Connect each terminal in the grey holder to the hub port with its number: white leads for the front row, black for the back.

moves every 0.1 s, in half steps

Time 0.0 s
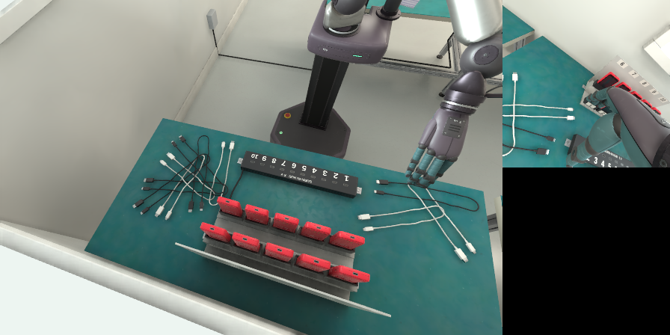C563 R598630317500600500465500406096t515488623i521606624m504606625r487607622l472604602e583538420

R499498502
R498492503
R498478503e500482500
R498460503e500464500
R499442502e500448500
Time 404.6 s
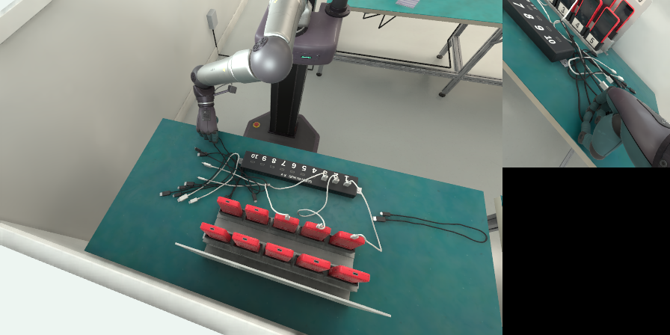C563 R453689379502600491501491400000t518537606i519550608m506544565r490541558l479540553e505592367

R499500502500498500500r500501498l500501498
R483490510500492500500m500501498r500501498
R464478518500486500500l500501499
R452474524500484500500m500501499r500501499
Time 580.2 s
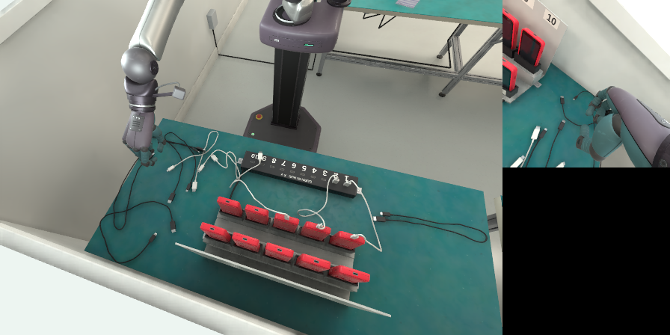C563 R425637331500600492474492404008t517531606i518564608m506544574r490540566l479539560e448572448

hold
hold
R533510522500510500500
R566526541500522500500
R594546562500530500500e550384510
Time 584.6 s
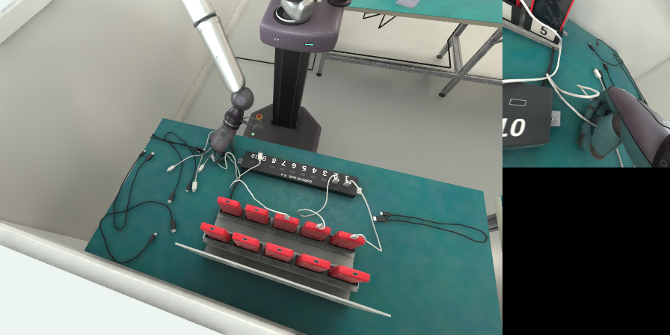C563 R463689358495600493430491429000t517535606i519556608m506543574r490540566l479539560e450579437

Rt500497501i500495500
Ri500495500
Ri500495499
Ri501495499
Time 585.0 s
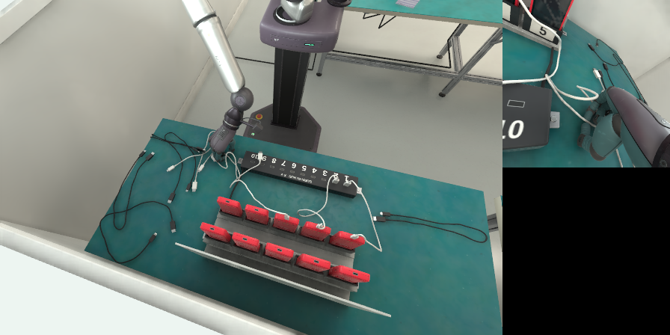C563 R463689358495600493430491429000t517534606i519551608m507543574r490540566l479539560e450579437

Rt501503499i501498498r500500499
Rt501507498i501495496m500500497r500500497l500500497
Rt501510497i501493495l501500497
Rt501509497m500500497r500500497
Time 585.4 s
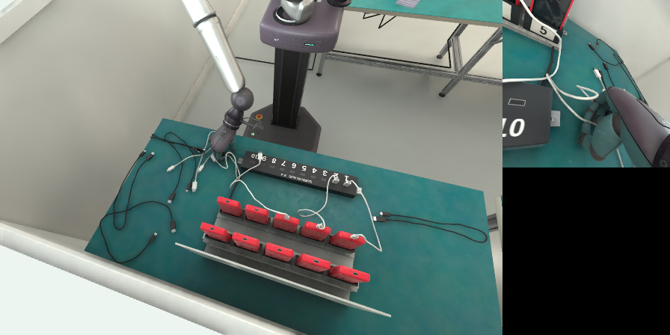C563 R463689358495600493430491429000t517536605i520549607m507544572r490540564l479539557e450579437

Rt501509497i502492495m500500497r500500497l501501498
Rm500500497r500500497l501500498
Rm500500497r500500497l500500498
Rm500500497r500500497l500500498
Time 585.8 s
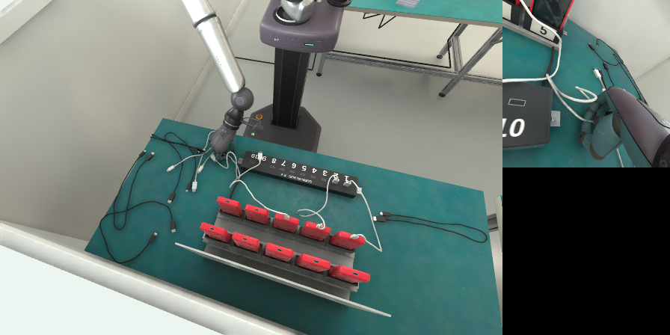C563 R463689358495600493430491429000t518537605i520549607m507544568r490540560l479539555e450579437

Rm500500497l500500498
Rm500500497r500501498l500501498
Rm500500497l500501498
Rm500501498r499501498
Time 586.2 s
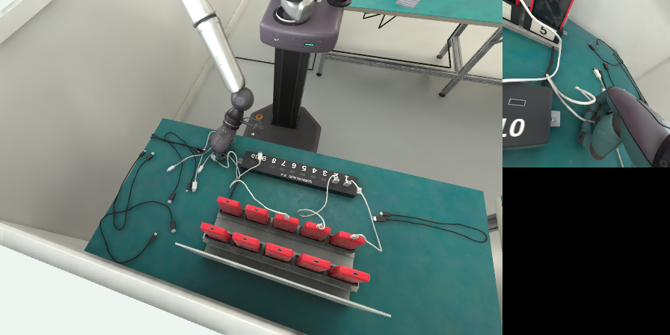C563 R463689358495600493430491429000t518537605i520549607m507544564r491541558l479540552e450579437

Rm500501498r499501499l500501499
hold
Rr500502499
hold
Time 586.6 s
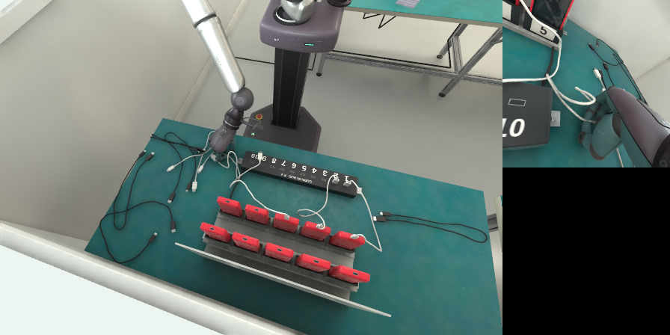C563 R463689358495600493430491429000t518537605i520549607m507545563r490542556l478541551e450579437

R502494501
R503474500
R504450495
R504428491
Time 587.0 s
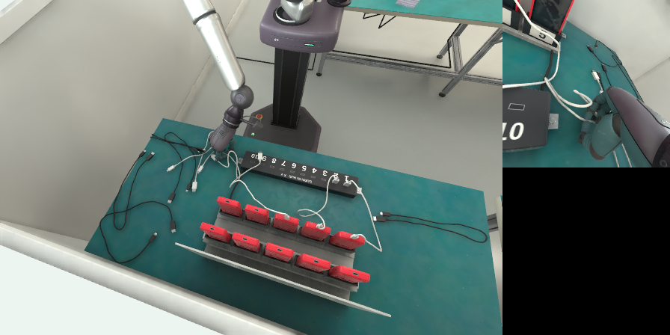C563 R463686358495600493430491429000t518537605i519549607m507545563r490543556l478541551e450577438

R506418489
R505422486
R506426485i502491494
R506430482
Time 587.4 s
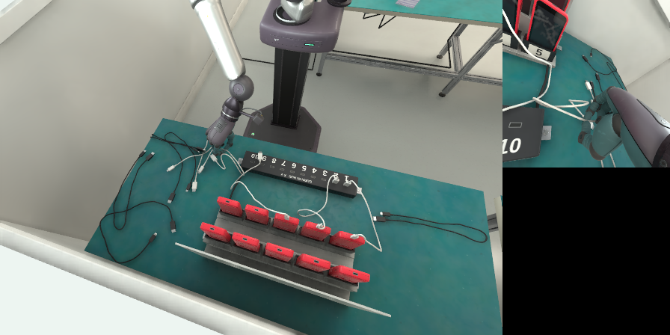C563 R464674355495600493430491429000t518537605i520549607m507545563r490543556l478541551e453567439

R507430480
R507428478
R505428476
R505426476
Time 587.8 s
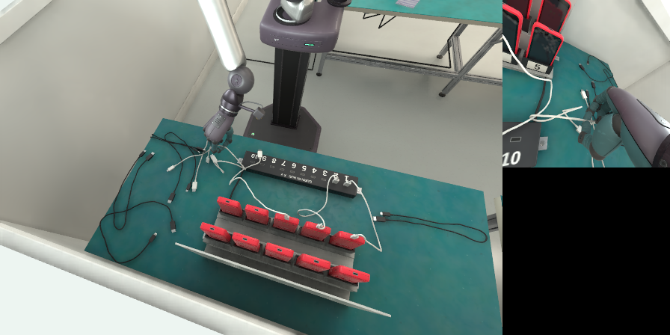C563 R465664352495600493430491429000t518537605i520549607m507545563r490543556l478541551e457559440

R505426476e524458508
R505426479
R505432479
R502450487
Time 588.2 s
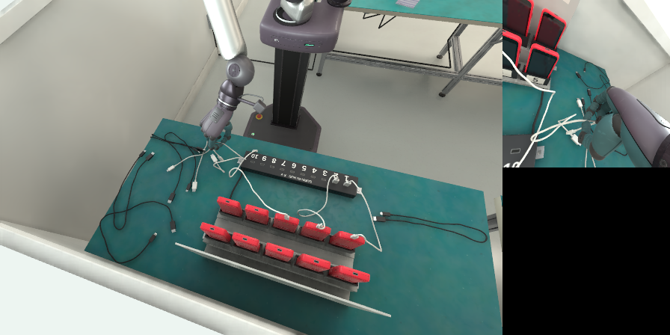C563 R465653348495600493430491429000t518537605i520549607m507545563r490543556l478541551e461552441

R503472492
hold
hold
hold
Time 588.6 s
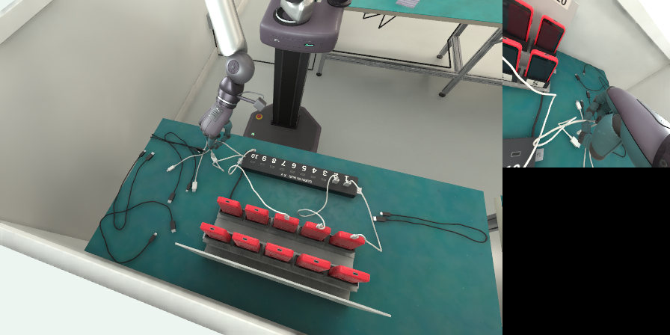C563 R465651348495600493430491429000t518537605i520549607m507545563r490543556l478541551e462550441

hold
hold
hold
hold
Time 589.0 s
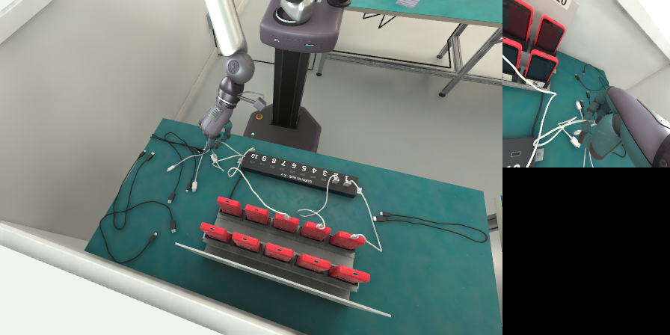C563 R465651348495600493430491429000t518537605i520549607m507545563r490543556l478541551e462550441

hold
hold
hold
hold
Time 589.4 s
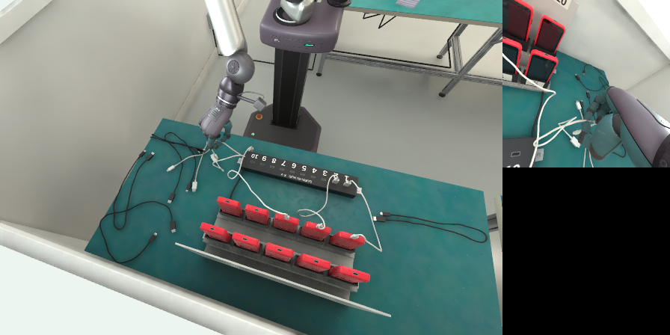C563 R465651348495600493430491429000t518537605i520549607m507545563r490543556l478541551e462550441

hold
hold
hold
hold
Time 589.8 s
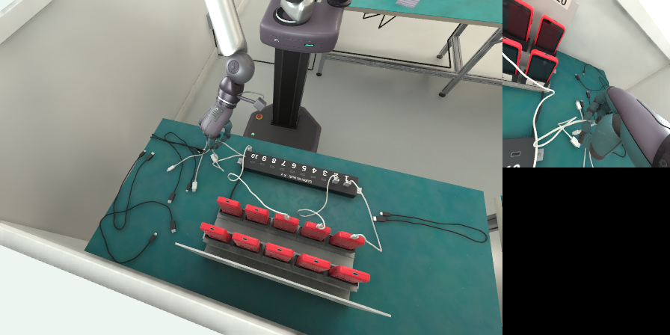C563 R465651348495600493430491429000t518537605i520549607m507545563r490543556l478541551e462550441

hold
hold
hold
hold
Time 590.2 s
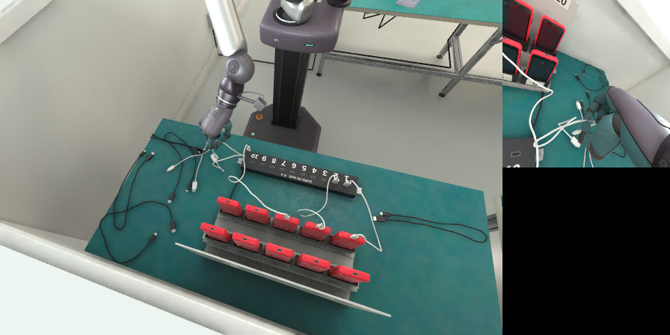C563 R465651348495600493430491429000t518537605i520549607m507545563r490543556l478541551e462550441

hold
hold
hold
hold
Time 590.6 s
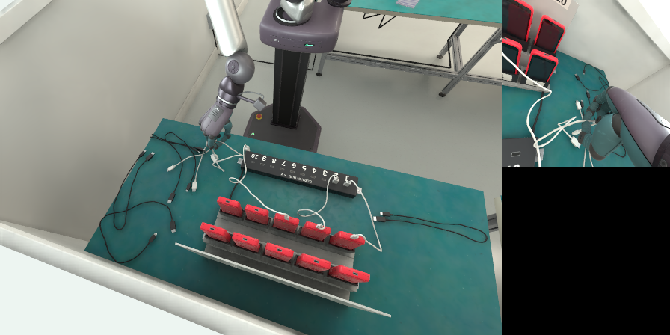C563 R465651348495600493430491429000t518537605i520549607m507545563r490543556l478541551e462550441

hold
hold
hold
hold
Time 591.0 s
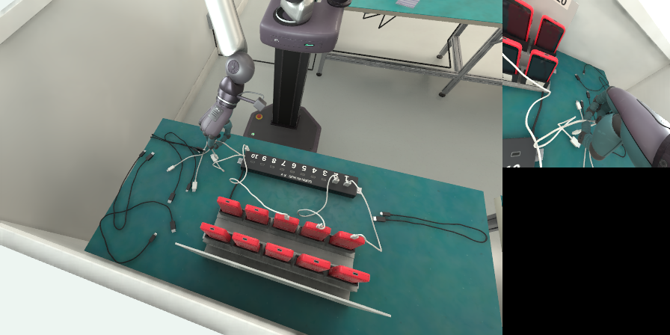C563 R465651348495600493430491429000t518537605i520549607m507545563r490543556l478541551e462550441

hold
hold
R500478490
R500458480
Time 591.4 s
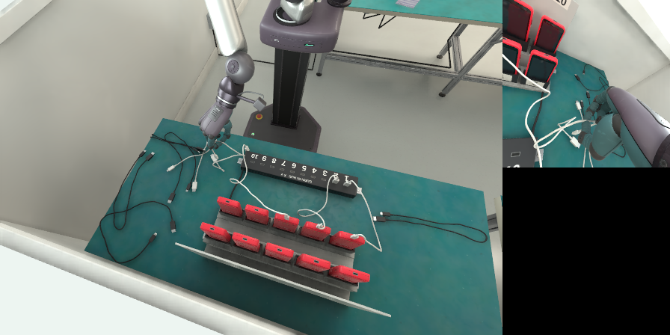C563 R465650347495600493430491429000t518537605i520549607m507545563r490543556l478541551e462550441

R501438468
R500430466e517478497
R500428466e516480499
R500428466e514482501
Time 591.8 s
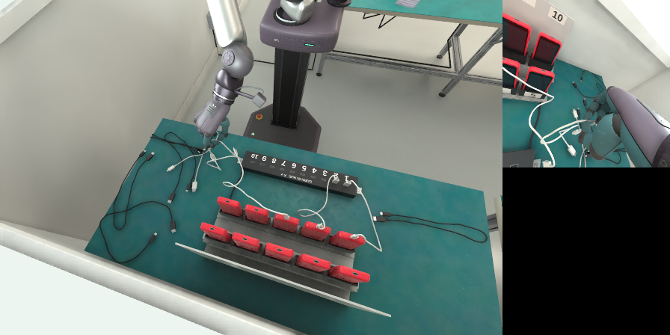C563 R465640342495600493430491429000t518537605i520549607m507545563r490543556l478541551e465547441

R501428468e516482499
R501428471e516484499
R499426472e514484501
R499426474e514484501
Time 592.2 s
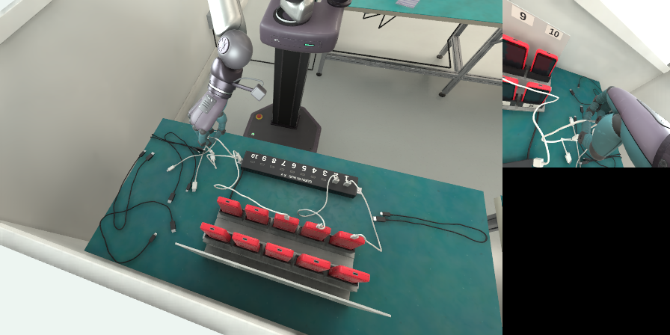C563 R465629337495600493430491429000t518537605i520549607m507545563r490543556l478541551e467544441

R499424474e513486499
R498428476e511488498
R499446482e508492499
R500468490e504496498
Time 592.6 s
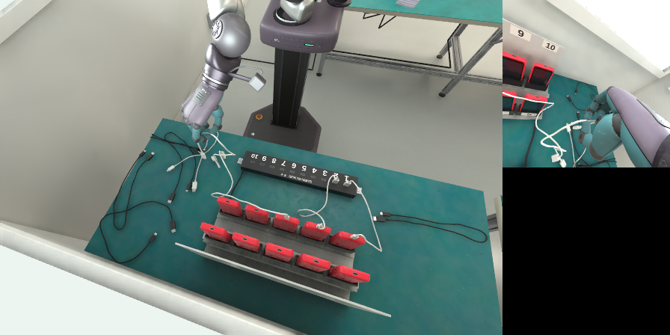C563 R465619333495600493430491429000t518537605i520549607m507545563r490543556l478541551e469542441

Re501500498
hold
hold
R500498503
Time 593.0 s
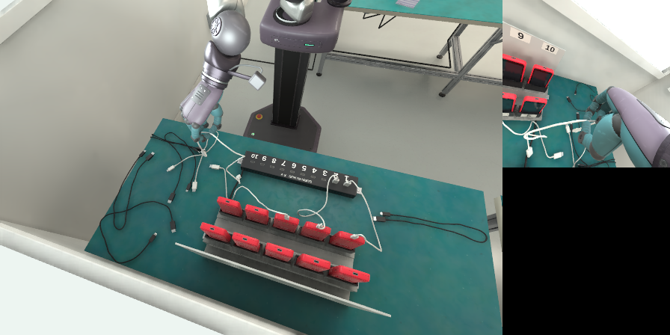C563 R465618333495600493430491429000t518537605i520549607m507545563r490543556l478541551e469542441

hold
hold
hold
hold
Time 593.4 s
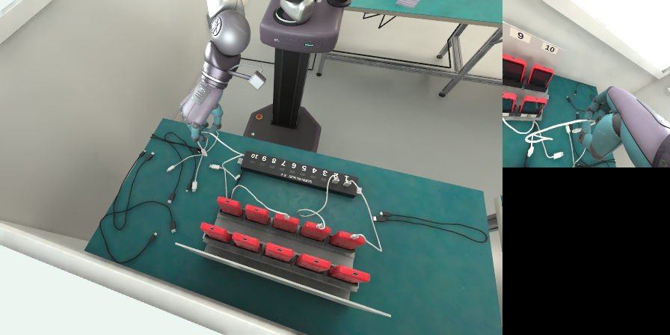C563 R465618333495600493430491429000t518537605i520549607m507545563r490543556l478541551e469542441

hold
hold
R486470505500496500500
R474444505500490500500
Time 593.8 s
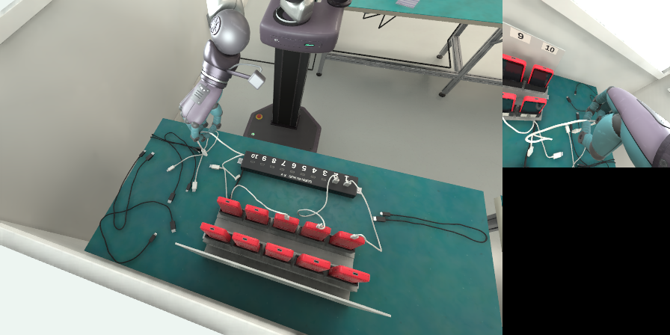C563 R464617333495600493430492429000t518537605i520549607m507545563r490543556l478541551e469542442

R462420504497486500500e491492536
R458416499497484500500e486500532
R454426488500484500500
R449440475500486500500
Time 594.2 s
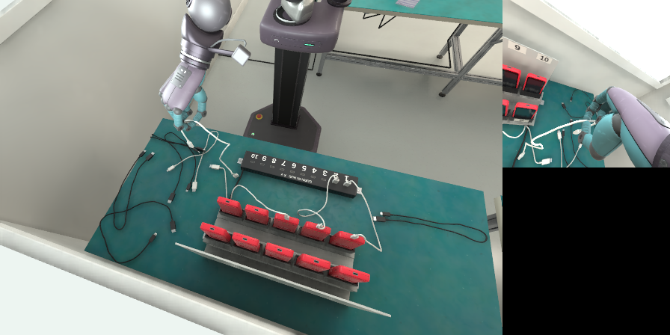C563 R458605332495600492436491424000t518537605i520549607m507545563r490543556l478541551e467541447

R442458460500486500500
R440472446500488500500
R436486435500490500500
R432494430500490500500e480562436
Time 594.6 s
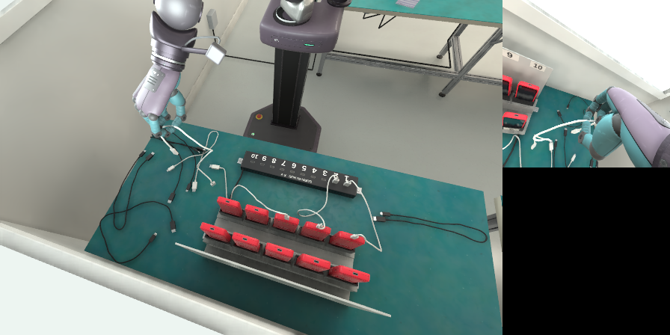C563 R448601324496600492441492420000t518537605i520549607m507545563r490543556l478541551e465546442

R433498426499490502500e485568429
R436502425497490500500
R439510425497490500500
R446520425499490502500
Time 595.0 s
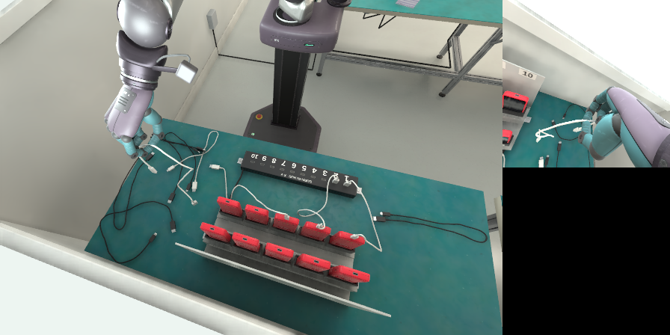C563 R438602312497600492446492417000t518537605i520549607m507545563r490543556l478541551e463556431

R453532426499488502500
R461542424499486502500
R466548428499486502500
R470554436499486502500
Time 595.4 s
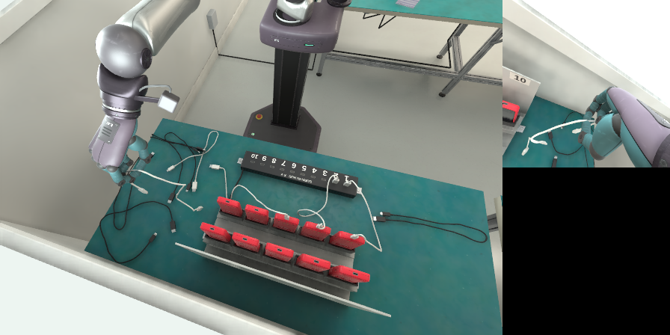C563 R432608301498600492452492413000t518537605i520549607m507545563r490543556l478541551e466567418

R473554455499486502500
R473550480499488502500
R471544513500488500500
R469536542500488500500e454522546
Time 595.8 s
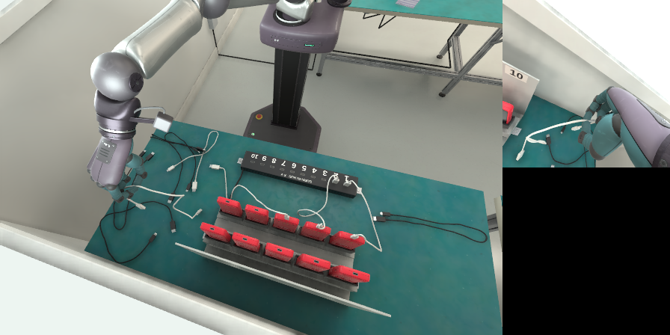C563 R428616297498600492458492410000t518537605i520549607m507545563r490543556l478541551e469576410

R467532568498488499500e431508576
R468528583497488500500e423500595
R468528591497488500500
R470530595500488500500
